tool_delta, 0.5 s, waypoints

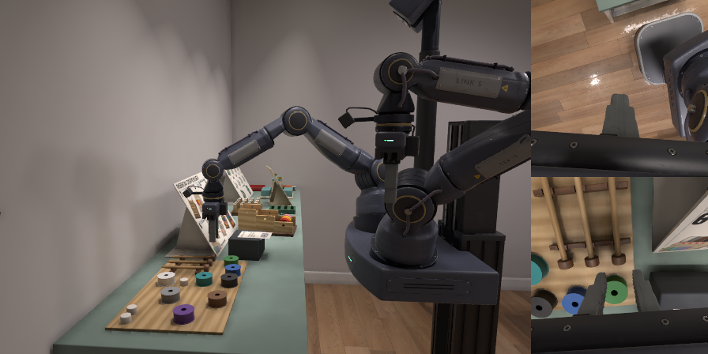R -172 345 1134, 0 100 0, 8 0 100, 32. L 236 122 657, 0 100 0, 43 0 90, 0. Base. Camera 444, 0 13 99, 100 0 0

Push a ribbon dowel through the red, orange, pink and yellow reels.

R499499570 L500500500500500500501 B500500500
